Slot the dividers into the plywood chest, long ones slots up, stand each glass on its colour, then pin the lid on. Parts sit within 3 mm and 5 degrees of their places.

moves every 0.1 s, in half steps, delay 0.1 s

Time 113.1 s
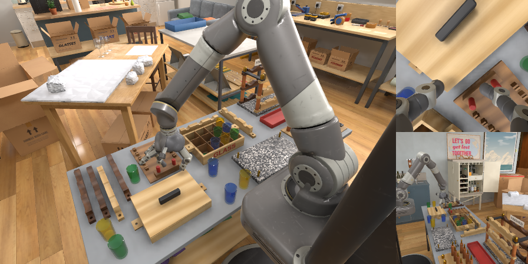C538 R465661406498600501403498522057t500459675i530624657m500539678r470625657e532520388

R415500411
R415500411500502502500
R415500413
R415500413e444530473
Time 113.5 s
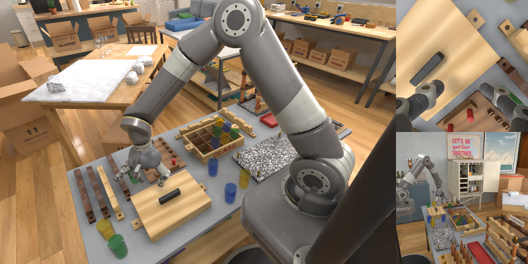C538 R445661386498600501403498523057t500459675i530624657m500539678r470625657e518524381

R415500413
R415500413
R417500411498502500500
R422500418
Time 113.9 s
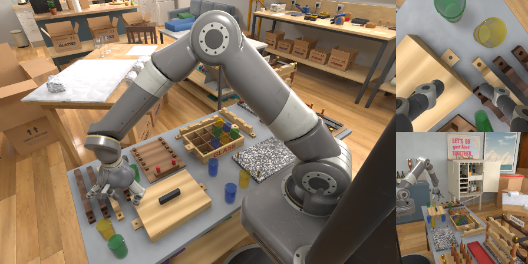C538 R426661366498600501403498523057t500459675i530624657m500539678r470625657e505531373

R439500438500500502500
R460500457
R481500478
hold
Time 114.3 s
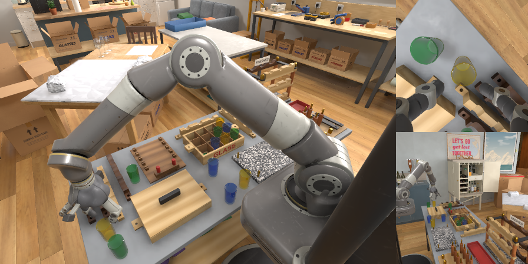C538 R413661351499600501403498524057t500459675i530624657m500539678r470625657e496539365

hold
R500498502
R500502500
R500520500
